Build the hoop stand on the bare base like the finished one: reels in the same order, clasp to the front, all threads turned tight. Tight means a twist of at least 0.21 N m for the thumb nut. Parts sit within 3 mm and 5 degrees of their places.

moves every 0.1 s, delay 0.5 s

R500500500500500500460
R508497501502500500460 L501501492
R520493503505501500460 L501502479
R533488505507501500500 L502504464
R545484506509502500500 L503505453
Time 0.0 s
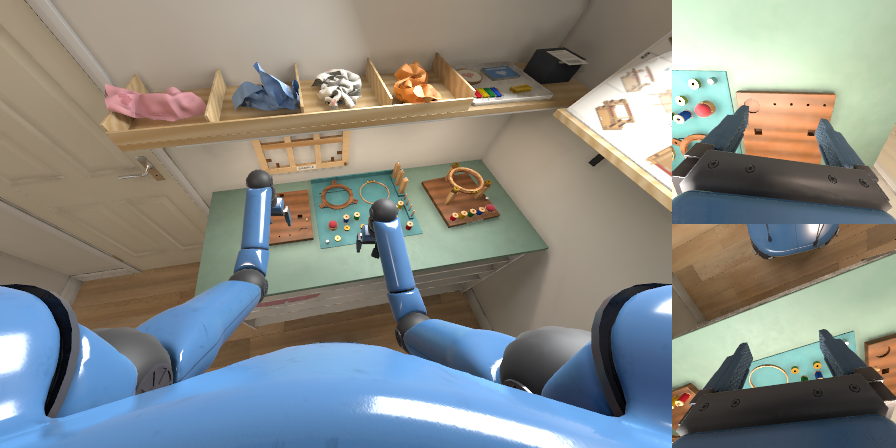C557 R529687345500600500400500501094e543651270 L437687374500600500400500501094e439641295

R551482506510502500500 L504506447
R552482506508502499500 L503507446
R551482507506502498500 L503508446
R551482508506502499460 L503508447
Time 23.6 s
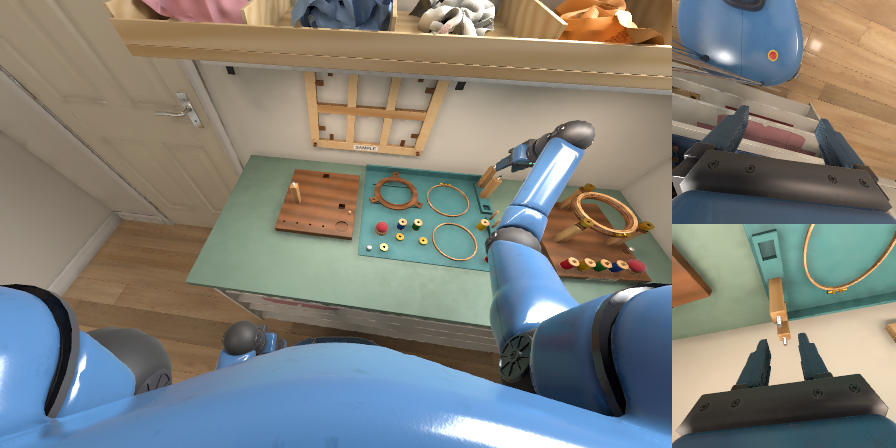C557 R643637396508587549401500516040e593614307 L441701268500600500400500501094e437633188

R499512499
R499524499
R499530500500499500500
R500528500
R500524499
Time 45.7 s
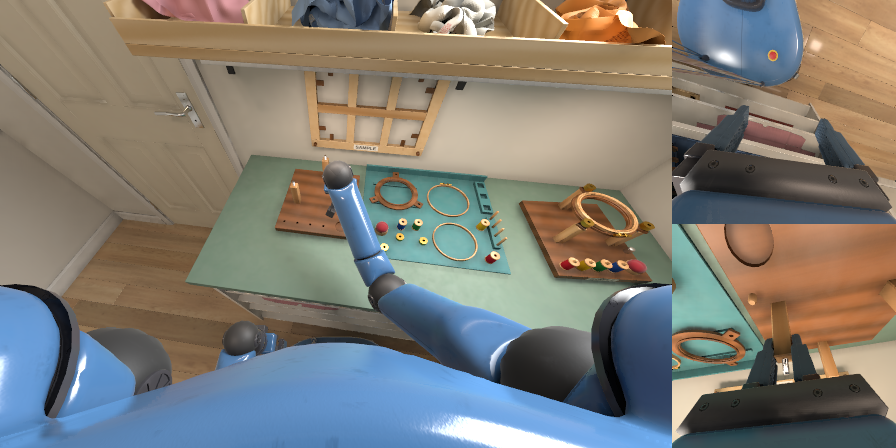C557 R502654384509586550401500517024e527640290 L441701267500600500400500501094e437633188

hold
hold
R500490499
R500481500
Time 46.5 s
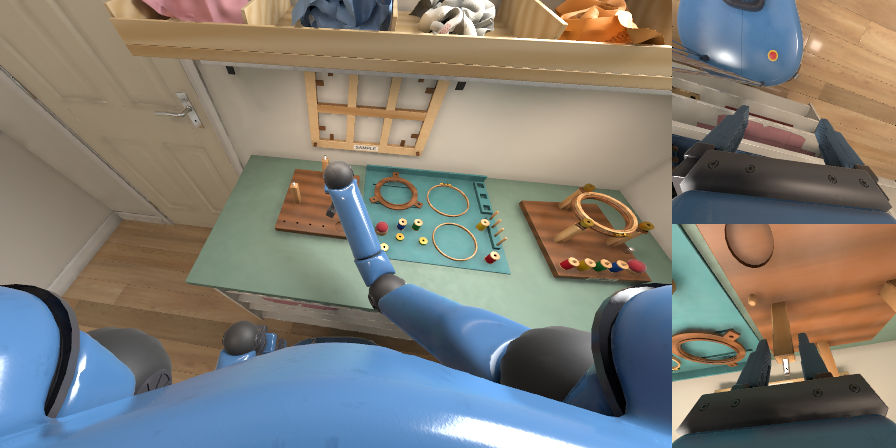C557 R502654384508586550401500517040e527640291 L441701268500600500400500501094e437633188

hold
hold
R500500500500500500471
hold
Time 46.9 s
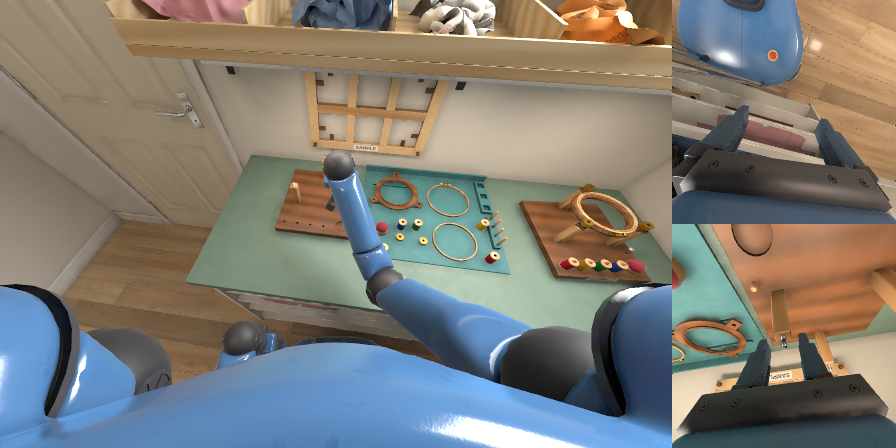C557 R502645384508586550401500517040e526638294 L441701268500600500400500501094e437633188

hold
hold
hold
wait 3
R500500501
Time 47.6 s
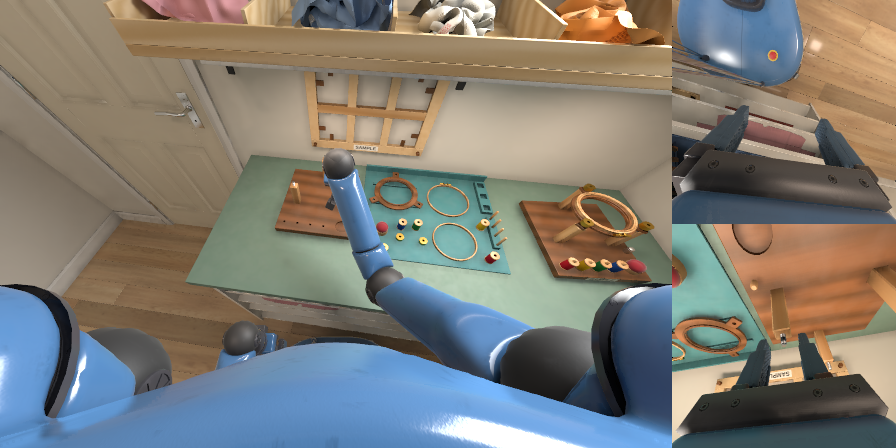C557 R502645384508586550401500517037e526638294 L441701268500600500400500501094e437633188

R500501501
R501502502
R501503502
R501502502
hold
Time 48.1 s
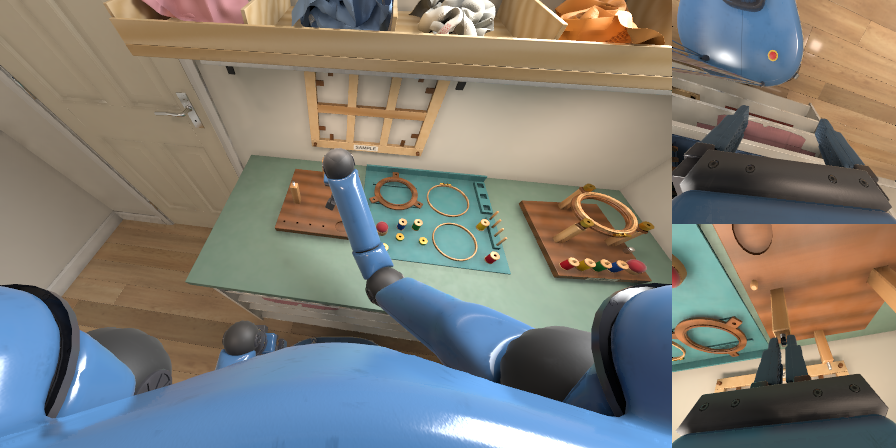C557 R502645384508586550401500517011e526638294 L441701268500600500400500501094e437633188

hold
hold
R500502500
R500508500
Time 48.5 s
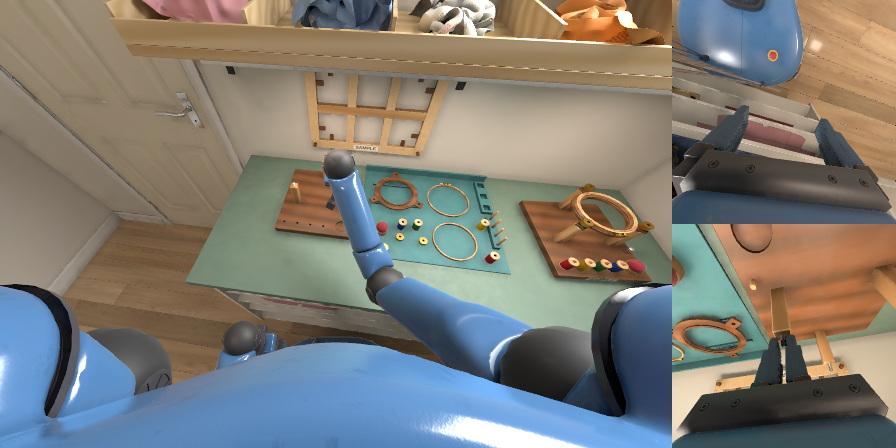C557 R502646385508586550401500517011e526637294 L441701268500600500400500501094e437633188

R500512500
R500516499
R500518500
R500519501
hold
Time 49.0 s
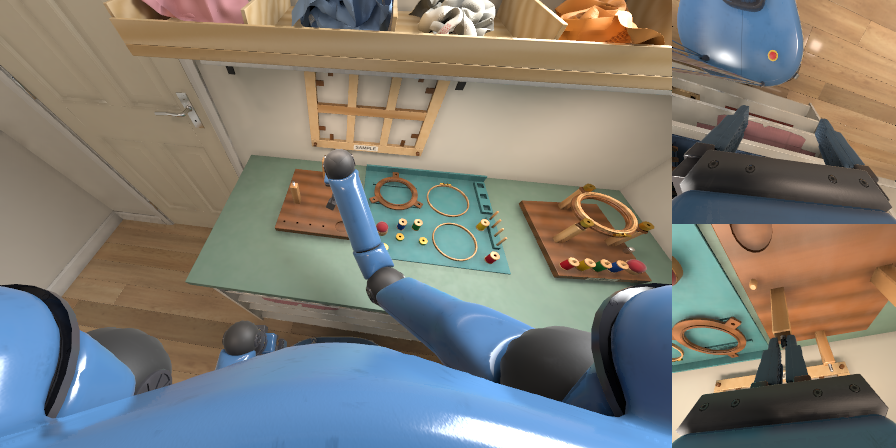C557 R502646385508586550401500517011e526638294 L441701268500600500400500501094e437633188

hold
R501520501
hold
hold
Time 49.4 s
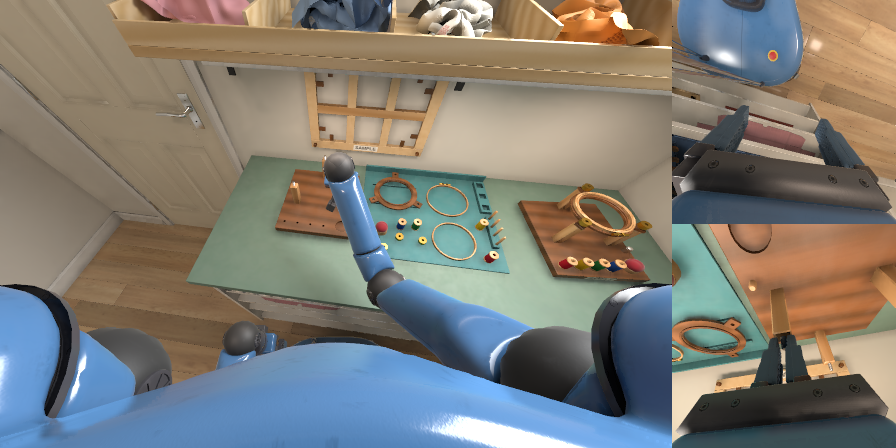C557 R502647386508585552401499517011e526638295 L441701268500600500400500501094e437633190

R500510501496499500513
R500500501
R501489502498500500500
R503478500
R516479494499502500500
R531489489498503500500
R541503488497504501500
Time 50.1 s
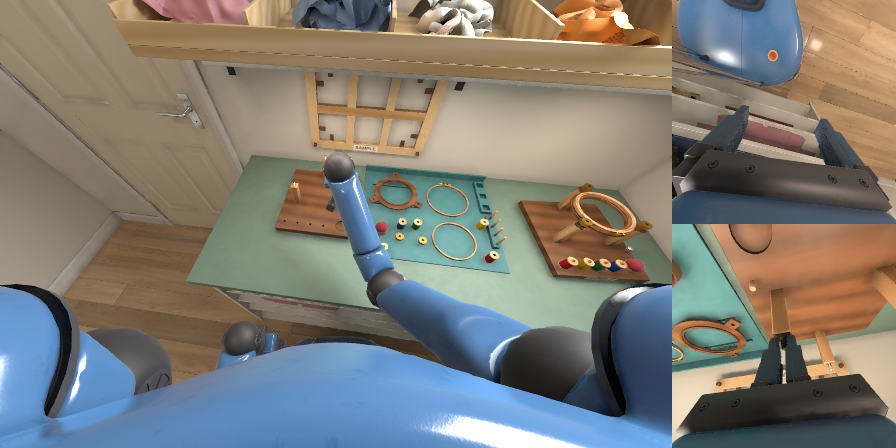C557 R502647386508586551401500516011e526638295 L441701268500600500400500501094e437633190

R544515487496505501500
R544521487496505501500
R540521488497505500500
R533518489498504500500
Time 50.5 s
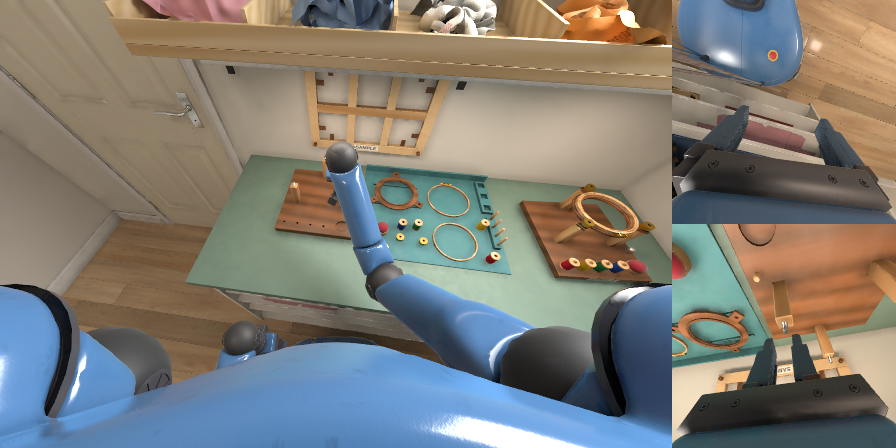C557 R505640384509587549402500517024e526636296 L442701267500600500400500501094e437633188

R525515492498503500500
R515512495
R507508498
hold
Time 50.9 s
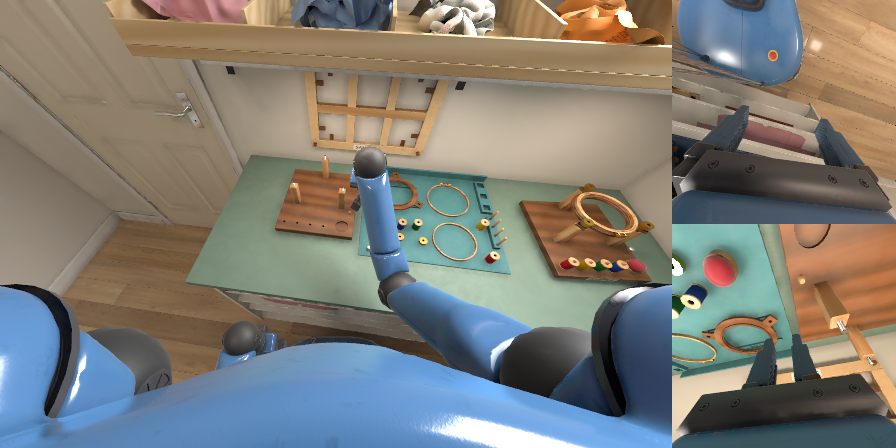C557 R524645378510589544403500524024e535641291 L441701267500600500400500501094e437633188

hold
hold
R500498500 L500498500
R500494500e500494500 L500494500e500494500
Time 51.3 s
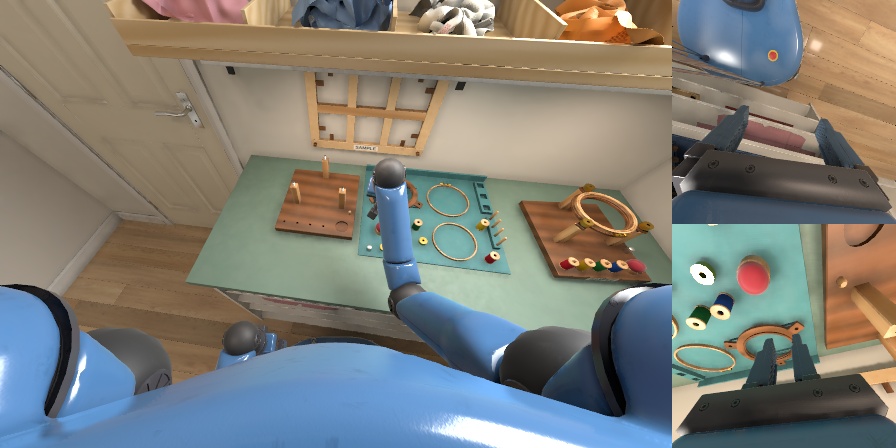C557 R535652374512590541404500528024e540645287 L441701268500600500400500501094e437633188

R500487500e500486499 L500487500e500486500
R500481500e500480499 L500481500e500480500
R500476499e500478501 L500477500e500479500
R500473499e500478503 L500474500e500479499
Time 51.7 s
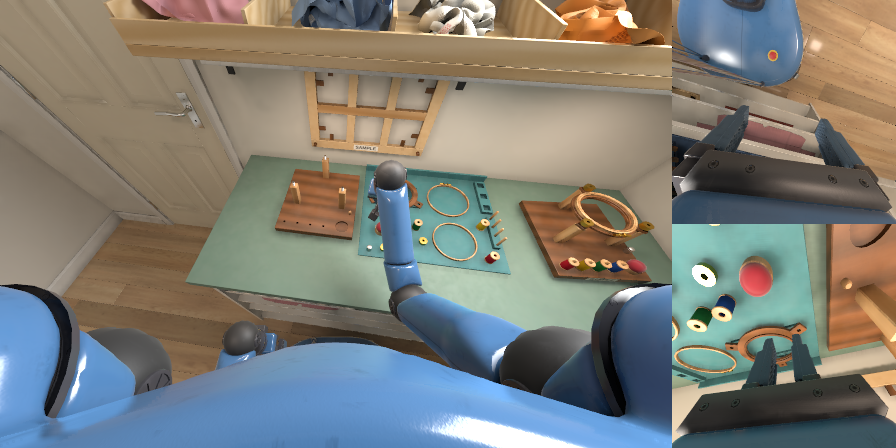C557 R536652374512591541404500528024e541645286 L441701268500600500400500501094e437633188

R500476500e500479502 L500476500e500480499
R500480500e500480500 L500479500e500480500
R500481500e500480499 L500480500e500480500
R500481500e500480499 L500481499e500480500
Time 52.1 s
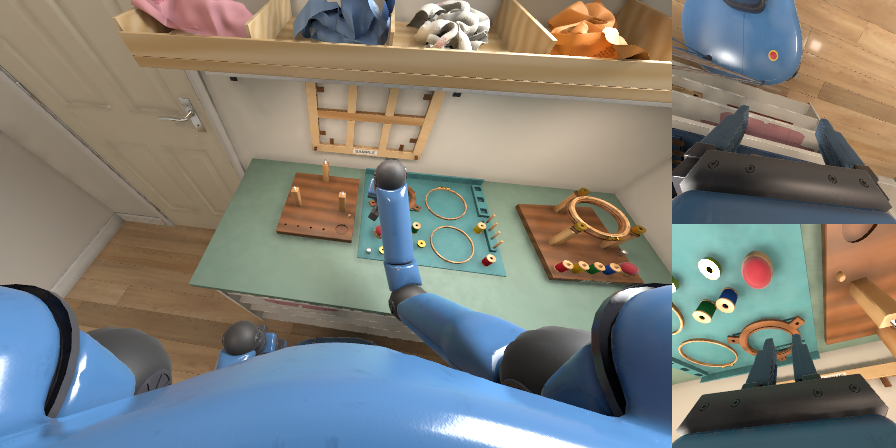C557 R536652374512591541404500528024e540646286 L441701268500600500400500501094e437634188

R500480500e500480500 L500481499e500480500
R500481500e500481499 L500481500e500480500
R500481500e500480499 L500480500e500480500
R500480500e500480500 L500480500e500480500
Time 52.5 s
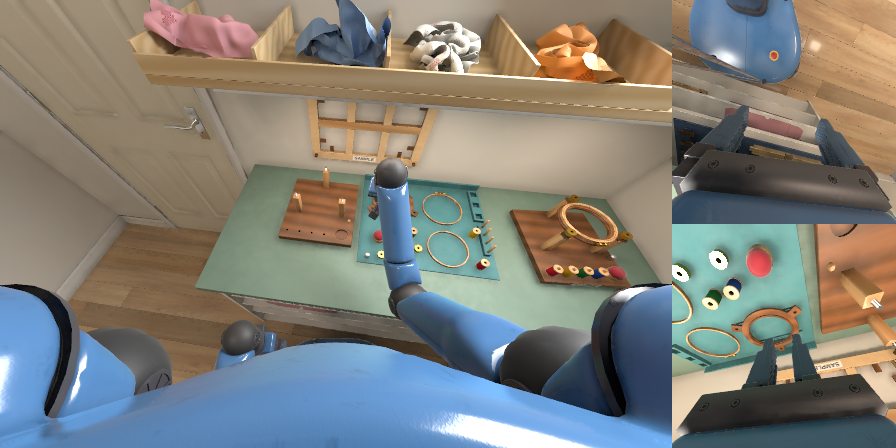C557 R536651374512591541404500528024e540646287 L441699268500600500400500501094e437634188

R500480500e500480500 L500480500e500480500
R500482500e501481499 L500482500e500480500
R500487499e501482496 L500487500e500481501
R501494499e501490497 L500494500e500489501
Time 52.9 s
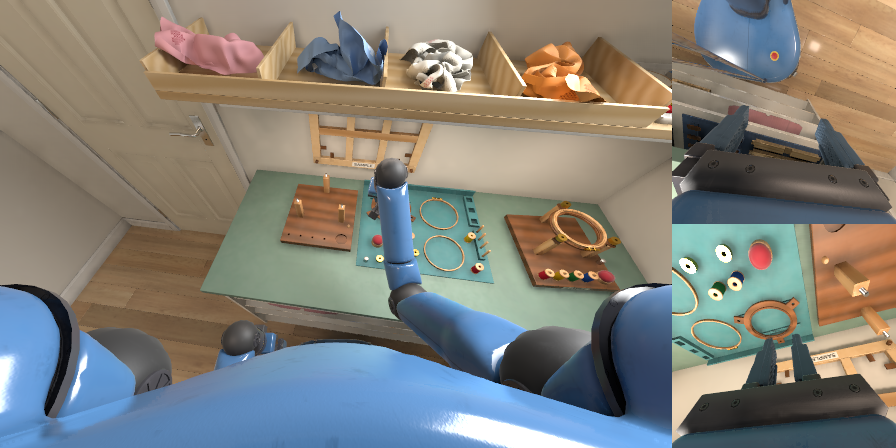C557 R536651374512590541404500528024e540646287 L441700268500600500400500501094e437634188

R500498500
hold
hold
hold
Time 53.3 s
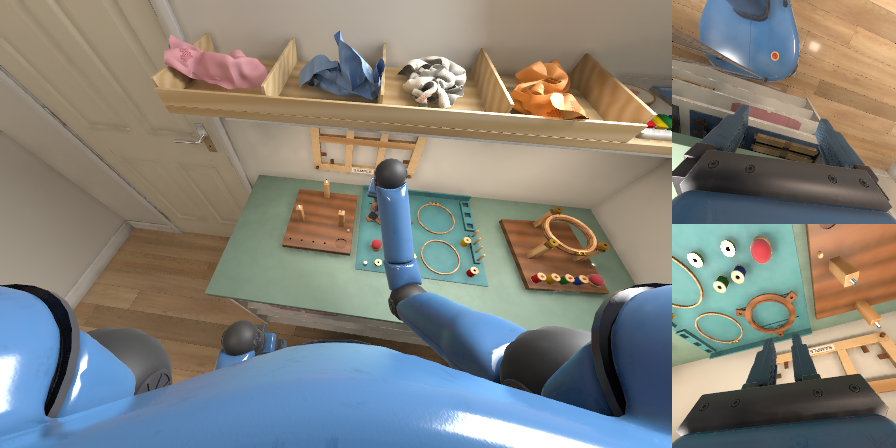C557 R536652374512590541404500528024e540646287 L441700268500600500400500501094e437634188

R512503496499502501500
R526508492498503501500
R538513488498504501500
R545516485497505501500
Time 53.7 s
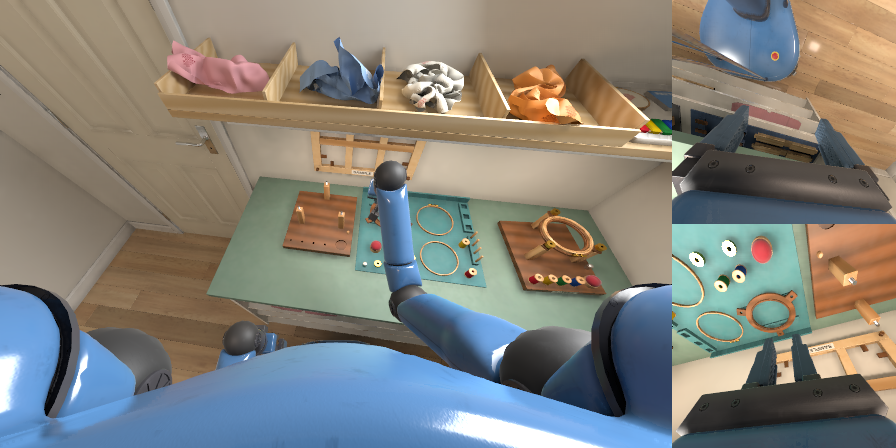C557 R536653374512591541404500528024e541645286 L441701268500600500400500501094e437633188

R549517484496505501500
R549517484496505501500
R549517484497506501500
R548516484497506501500
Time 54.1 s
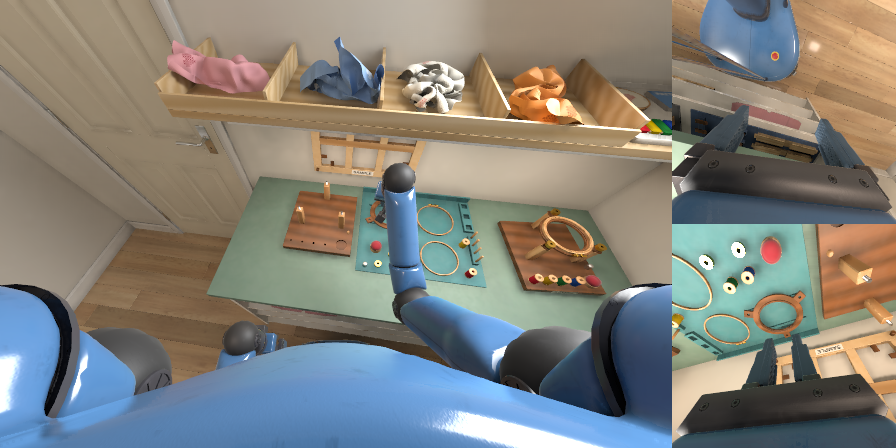C557 R543655372513591539405500531024e543646284 L441701268500600500400500501094e437633188

R549517484496506501500
R549517484496506501500
R548517484497505501500
R548517485497505501500
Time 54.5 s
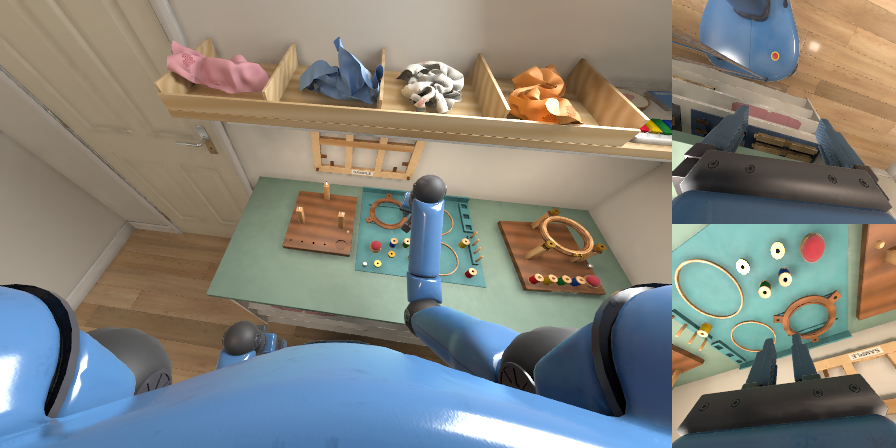C557 R564663365513594533408500539024e550649278 L441701268500600500400500501094e437633188

R549517484496506501500
R548516484497506502500
R548516485497506502500
R548516485497505501500
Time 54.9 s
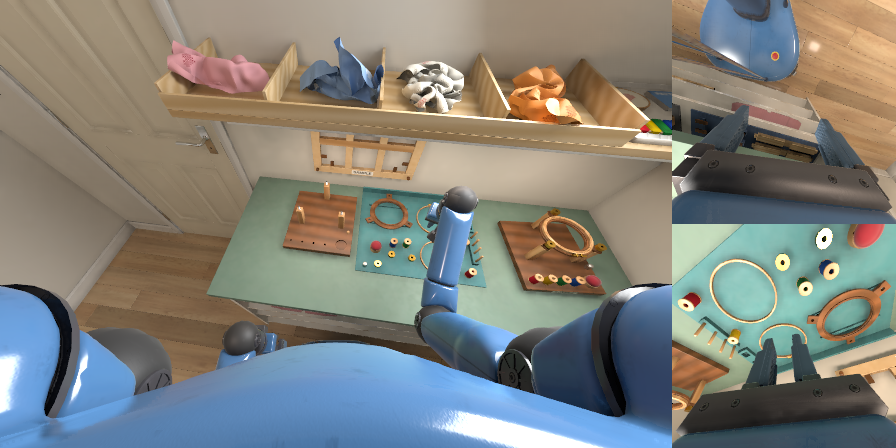C557 R586670357514595527412500547024e556650274 L441701268500600500400500501094e437633188

R546517485497505501500
R544517485497505501500
R538515488498505501500
R531513490498504501500
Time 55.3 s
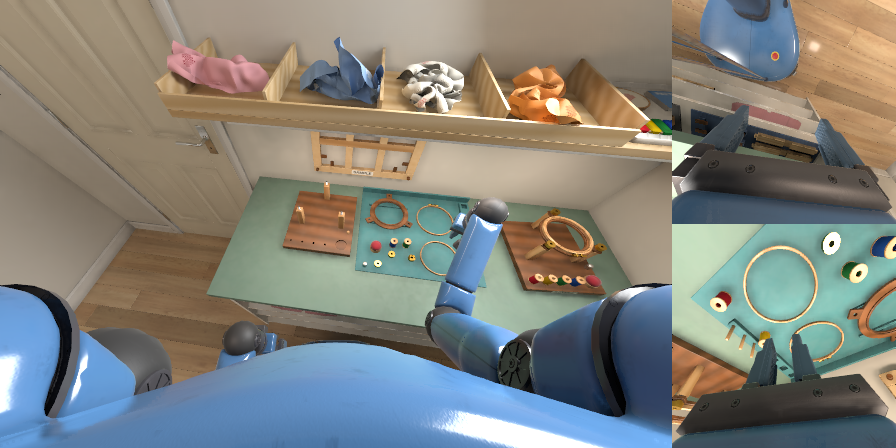C557 R607678350513597521416499554024e562650272 L441701268500600500400500501094e437633188

R520509493
R509505497499501500500
R502503499
hold
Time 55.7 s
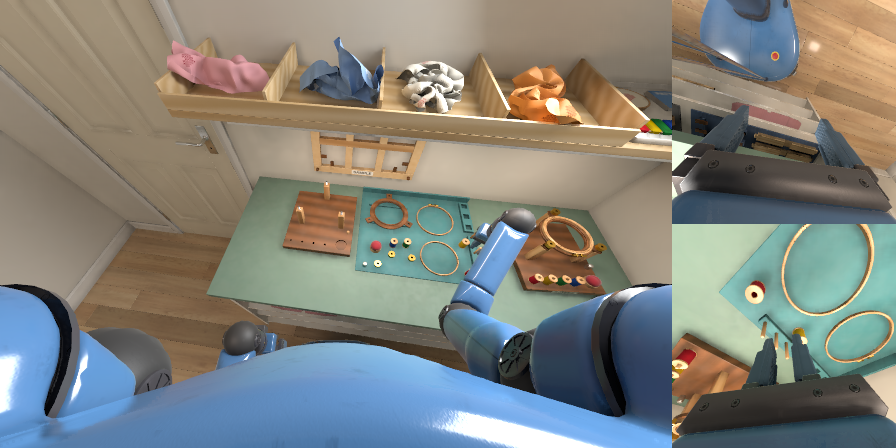C557 R627686343511598516420500560024e570647274 L441701268500600500400500501094e437633188

hold
hold
hold
R500508500
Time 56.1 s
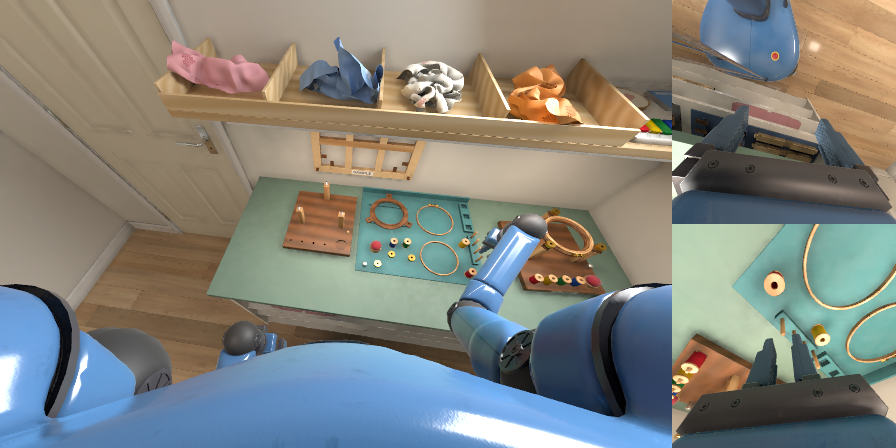C557 R635690341511599513422500563024e575646275 L441701268500600500400500501094e437633188

R500517499
R500520499
R500519500
R500516500
R500511500
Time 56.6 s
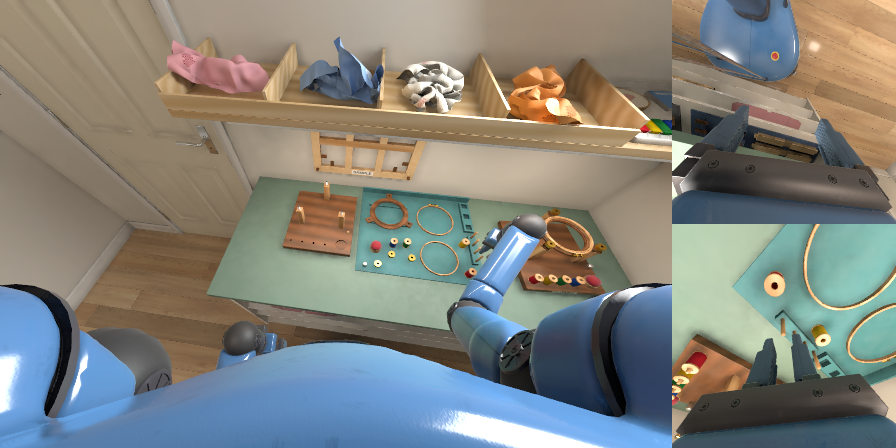C557 R635690341511599513422500563024e575646275 L441701268500600500400500501094e437633188

R500505500
hold
hold
hold
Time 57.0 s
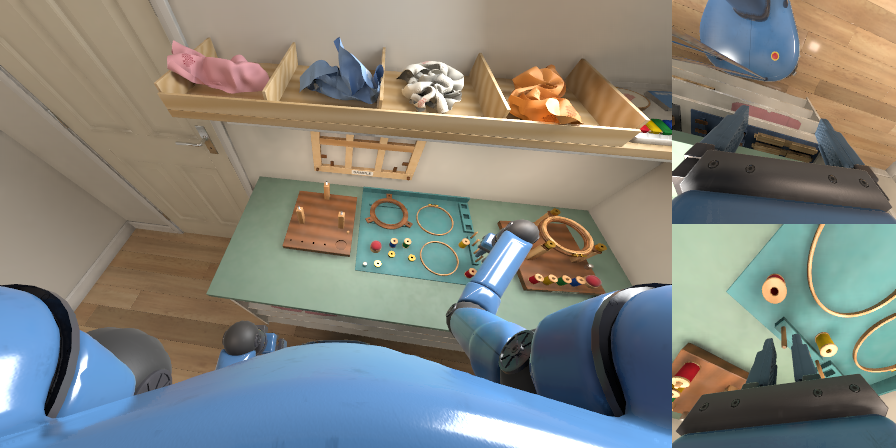C557 R635698340511599513422500563024e574646274 L441701268500600500400500501094e437633188

hold
R500500500500500500476
hold
hold
hold
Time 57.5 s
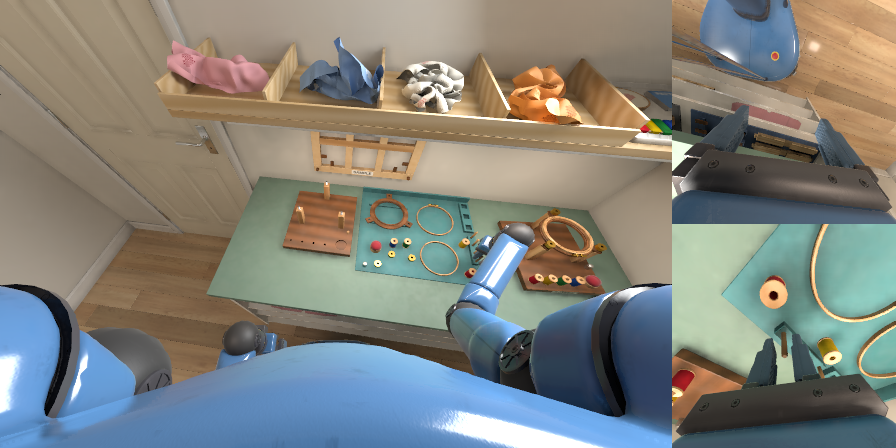C557 R635701340511599513422500563024e574646274 L441701268500600500400500501094e437633188

hold
hold
hold
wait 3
R500489500
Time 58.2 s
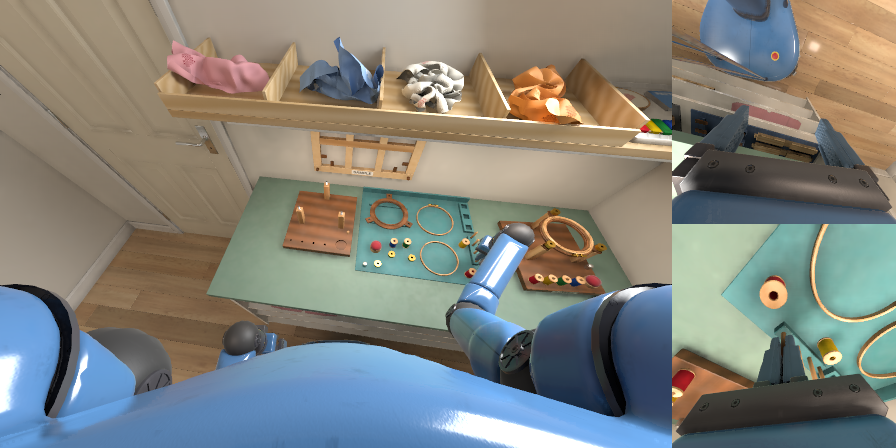C557 R635701340511599513422500563007e574646274 L441701268500600500400500501094e437633188

R496479500500499500500
R480479502500496500500
R462484505500493500500
R451488506500490500500
R447491507500489500500
R446493507500489501500
R447494507500489501500
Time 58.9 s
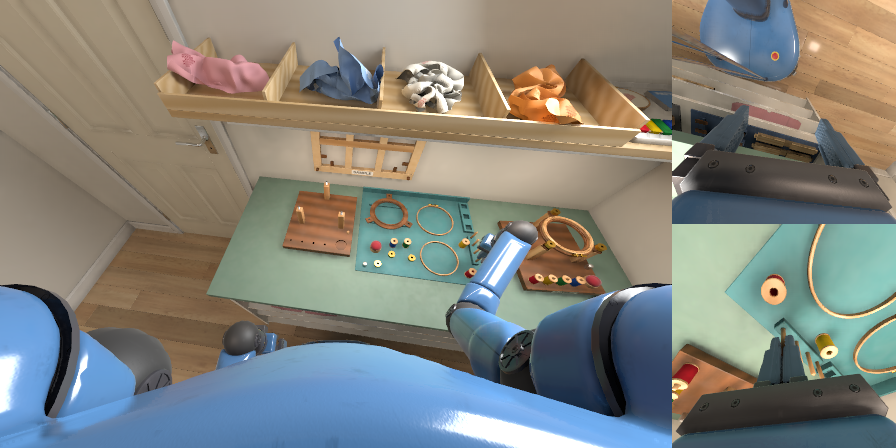C557 R634696340511598514422500562007e574646274 L441701268500600500400500501094e437633188

R447494507500489501500
R446494507500489501500
R446494507500489500500
R445495507500489500500
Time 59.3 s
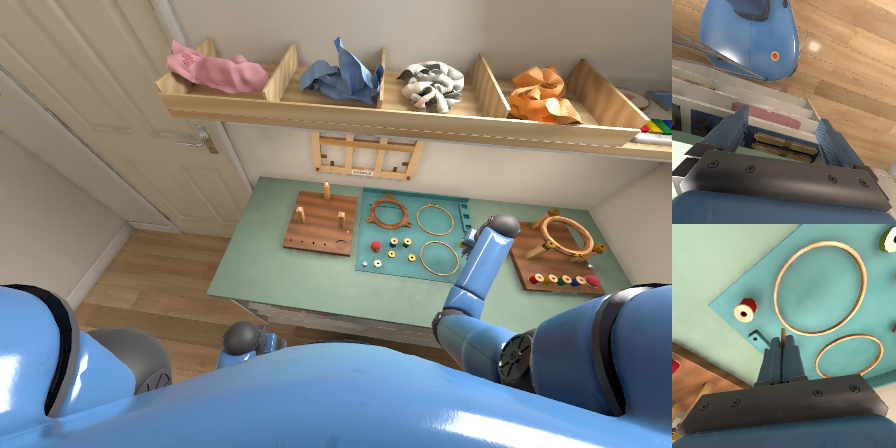C557 R614691343510598515414501551007e565650270 L441701268500600500400500501094e437633188

R445495507500489501500
R446496507500489501500
R446497507500489501500
R446497507500489501500
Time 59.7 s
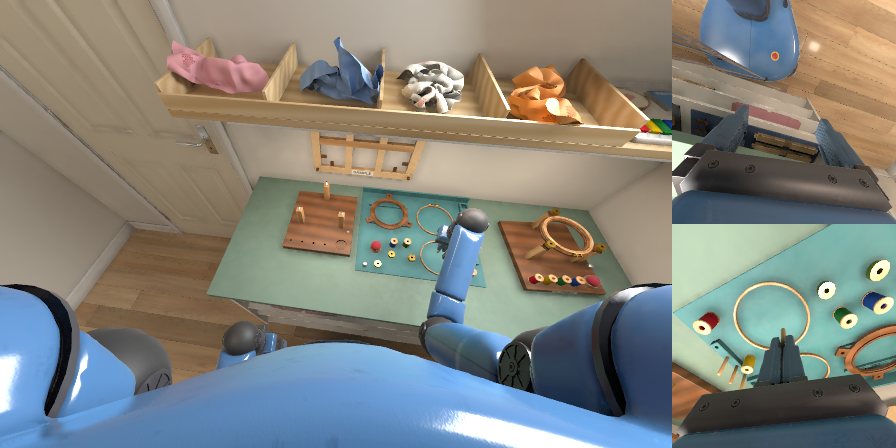C557 R591688347507598516407500536007e557652266 L441701268500600500400500501094e437633188

R446498508500489500500
R446499508500489500500
R446499507500489501500
R446500507500489501500
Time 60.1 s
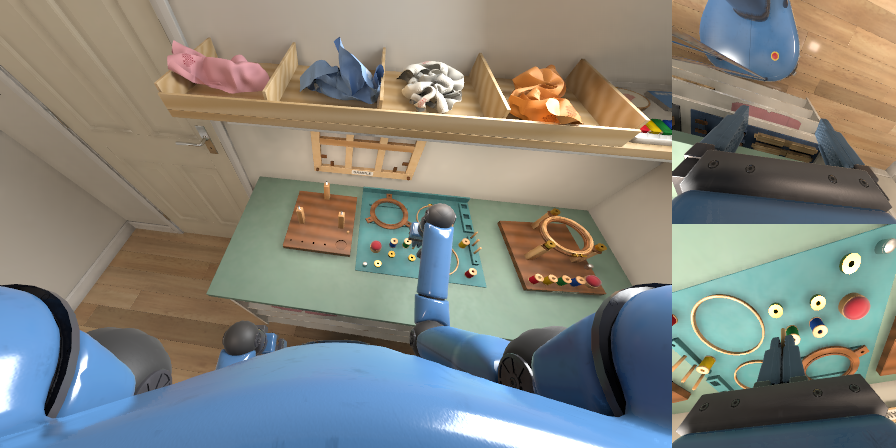C557 R567686350504598517402501520007e551653265 L441701268500600500400500501094e437633188

R446501507500489501500
R446502507500489501500
R445502507500489501500
R446502507500489500500
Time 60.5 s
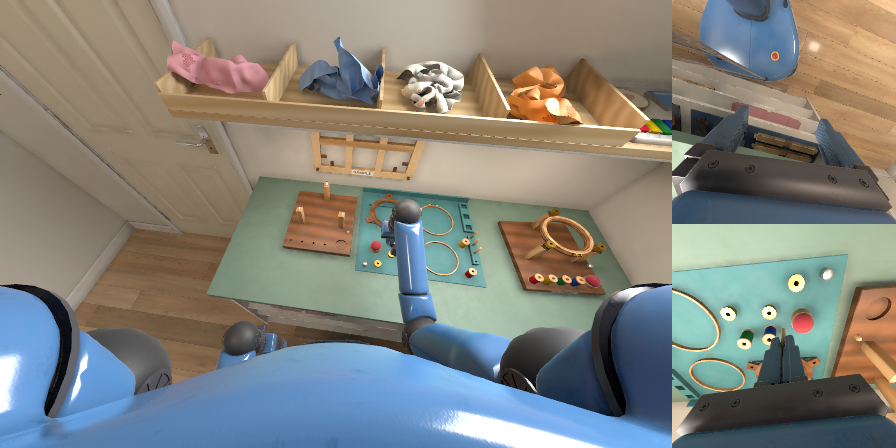C557 R543685353502598517400501503007e547652267 L441701268500600500400500501094e437633188

R446503507500489500500
R446504507500489501500
R446504507500490501500
R447505506500490501500
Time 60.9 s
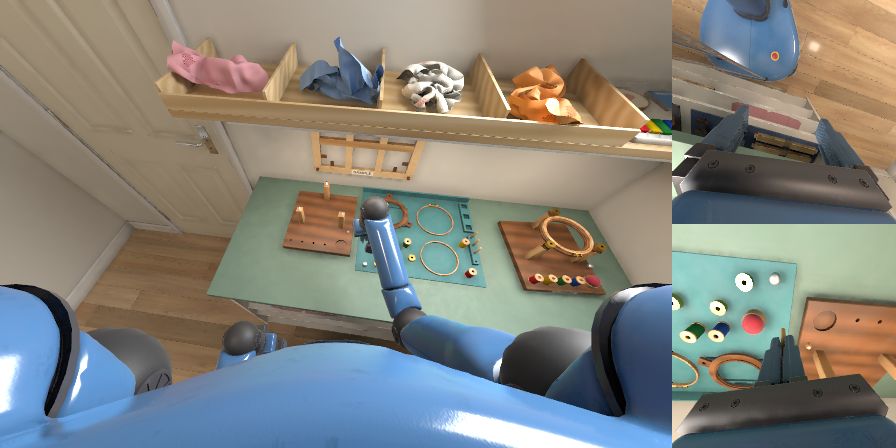C557 R519686357498599517401500486007e540650273 L441701268500600500400500501094e437633188

R447505506501489500500
R447505507501489500500
R448505507500489501500
R450505506500490501500
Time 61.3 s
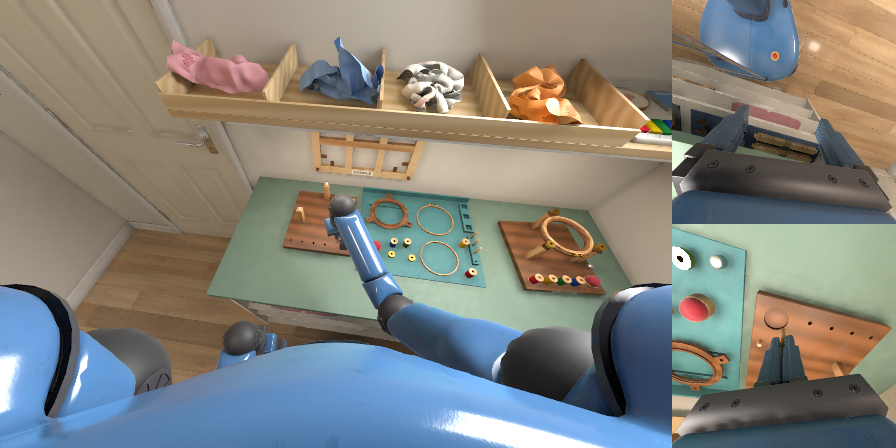C557 R495687360496599516405501470007e531646280 L441701268500600500400500501094e437633188

R456506505500491501500
R465506504500493500500
R479505503500496500500
R490503502500498501500
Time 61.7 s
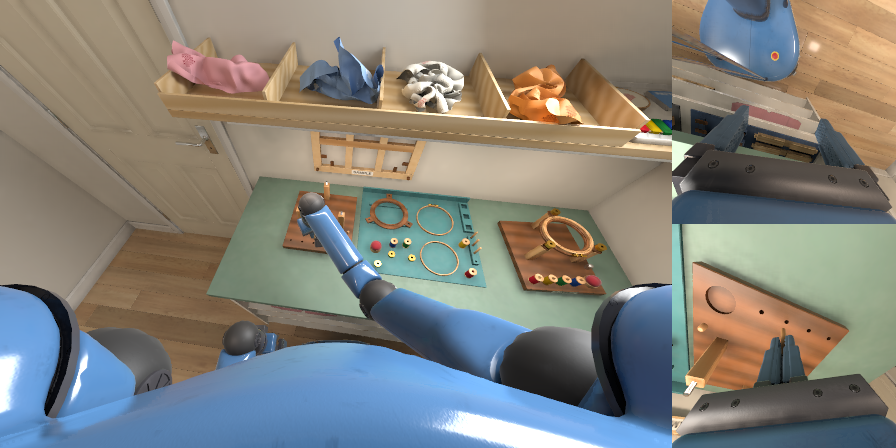C557 R471690363493599516411501455007e520639288 L441701268500600500400500501094e437633188

R497502501500499501500
hold
hold
hold
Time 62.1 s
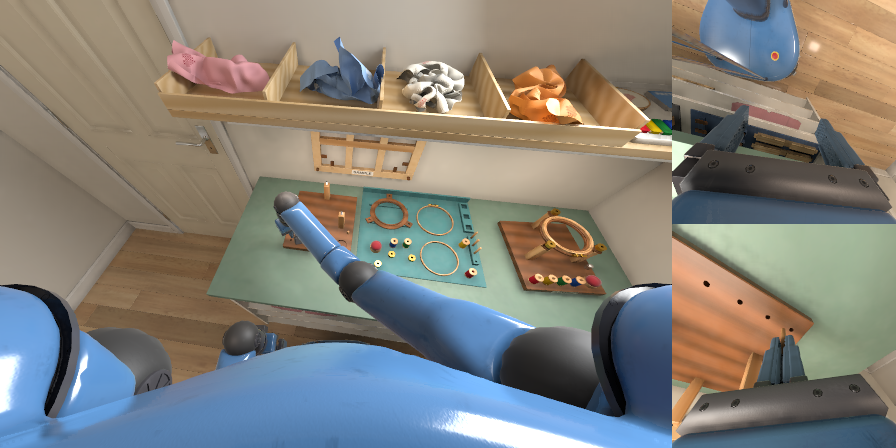C557 R452692365491599514418501443007e508628296 L441701268500600500400500501094e437633188

hold
R500501501
R500503501
R500504500
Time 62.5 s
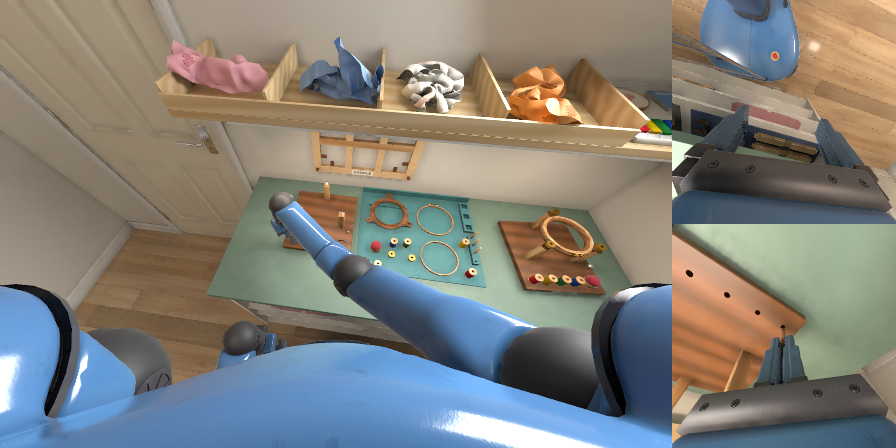C557 R449693366490599514419500442007e505626297 L441701268500600500400500501094e437633188

R500505500
R500505500
R500505500
R500505500
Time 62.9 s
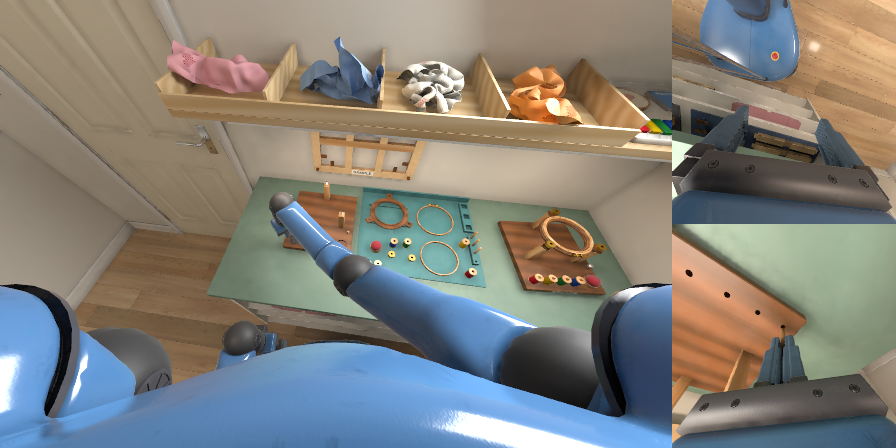C557 R449694366490599514419500442007e505626297 L441701268500600500400500501094e437633188

R500505500
R500505500
R500504500
R500504500
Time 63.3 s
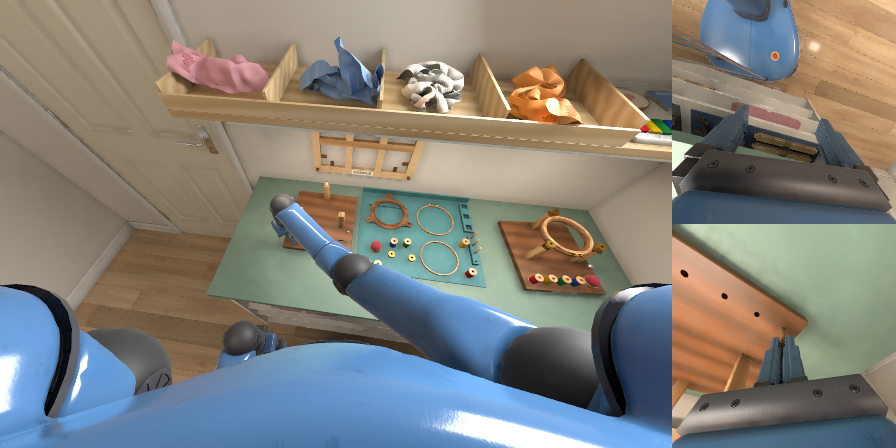C557 R449696366490599514419500442007e505625298 L441701268500600500400500501094e437633188

R500505500
R500504500
hold
hold
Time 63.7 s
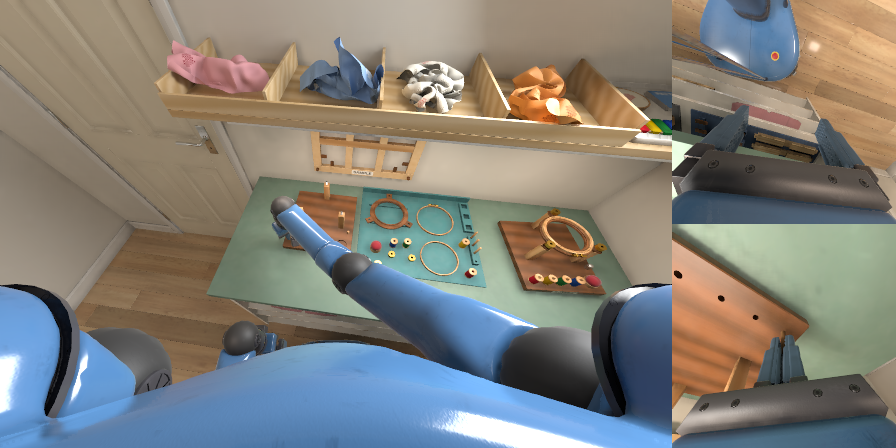C557 R449699366490599514419500442007e505624298 L441701268500600500400500501094e437633188

R501502499500500500515
hold
hold
hold
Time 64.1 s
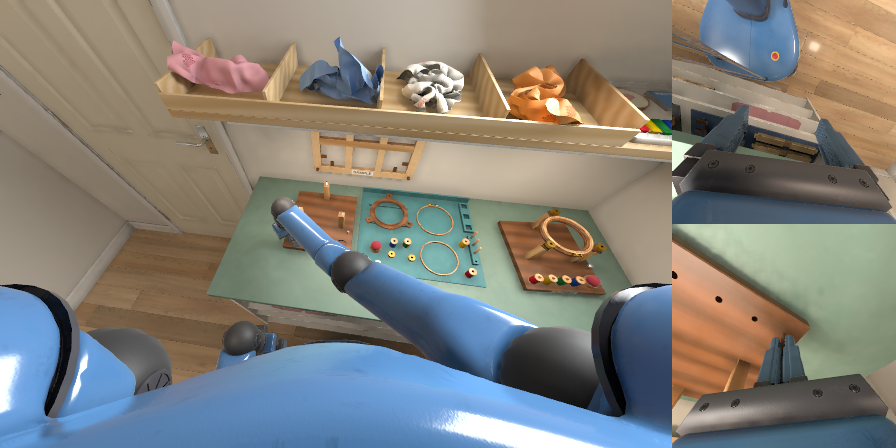C557 R449700367490599514419500442007e504624299 L441701268500600500400500501094e437633188

hold
hold
hold
R500499500
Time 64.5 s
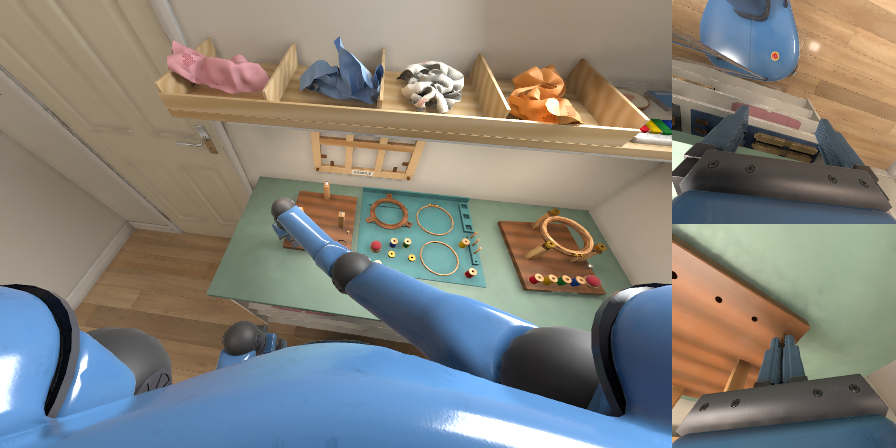C557 R449700367490598514419500442007e505624298 L441701268500600500400500501094e437633188

hold
hold
hold
hold
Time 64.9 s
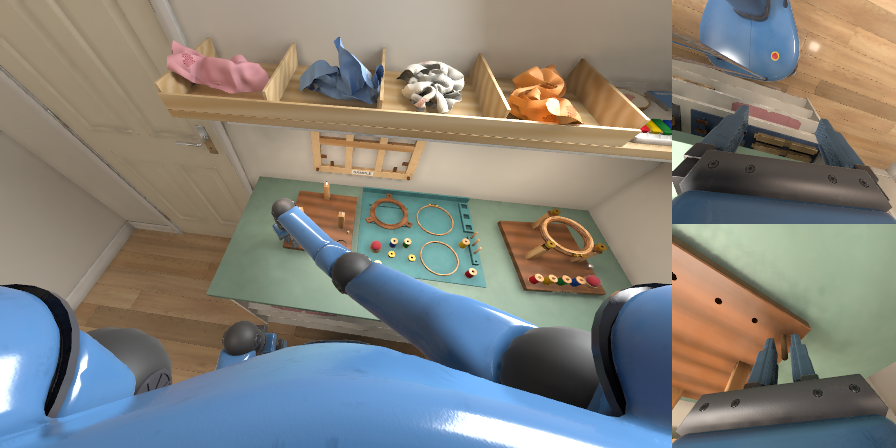C557 R449701366490599514419500442022e505624298 L441701268500600500400500501094e437633188

R500500500
hold
R500494500
R500484500
